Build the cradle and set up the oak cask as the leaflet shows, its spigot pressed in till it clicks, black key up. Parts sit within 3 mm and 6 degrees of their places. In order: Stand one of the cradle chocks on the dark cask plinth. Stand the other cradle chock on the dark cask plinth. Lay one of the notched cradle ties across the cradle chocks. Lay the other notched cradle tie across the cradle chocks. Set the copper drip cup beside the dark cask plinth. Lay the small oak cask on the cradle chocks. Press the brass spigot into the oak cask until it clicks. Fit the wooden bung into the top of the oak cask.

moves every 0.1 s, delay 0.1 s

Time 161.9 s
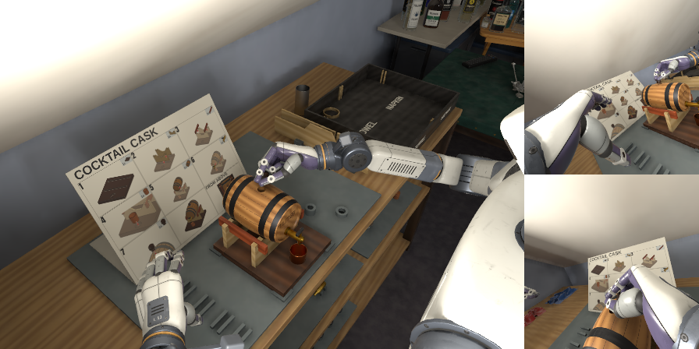C542 R500654423430541441428466561000t514542623i517553626m506544567r490542560l478541554e630667440 L467656354510575565535559427096t515512623i521394624m504394625r488394622l472396602e502673240

hold
Rt504493500
Rt512479501i500497499
Rt511471502i500497499
Rt511468500i500498499
Rt511476498
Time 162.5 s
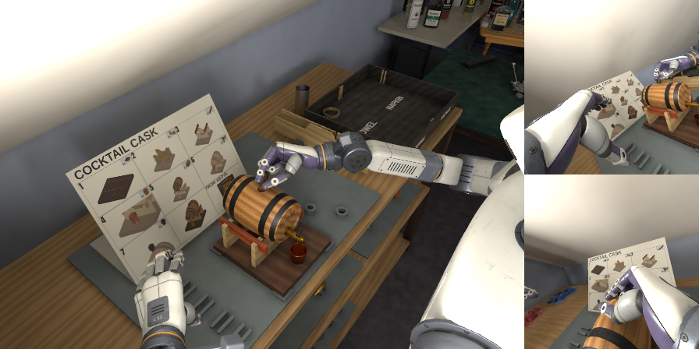C542 R500654423430541441428466561013t525519625i517550625m506544568r490542560l478541554e630667440 L467656354510575565535559427096t515512623i521394624m504394625r488394622l472396602e502673240

Rt511486498i500499500
Rt510494498i500499500
Rt508499499
Rt508501499
Rt505501499i500499500
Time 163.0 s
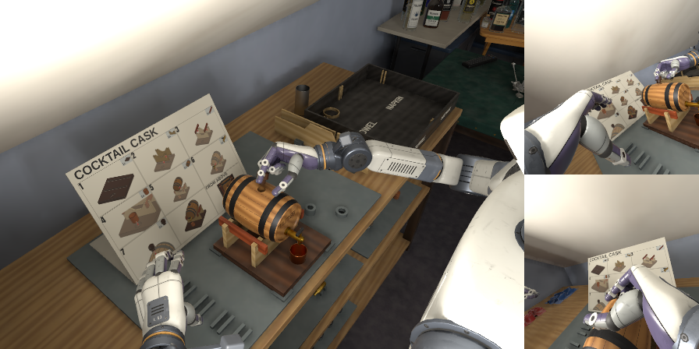C542 R500654423430541441428466561031t540500623i517548624m506544568r490542560l478541554e630667440 L467656354510575565535559427096t515512623i521394624m504394625r488394622l472396602e502673240

hold
hold
hold
hold
R500499500
R501498501
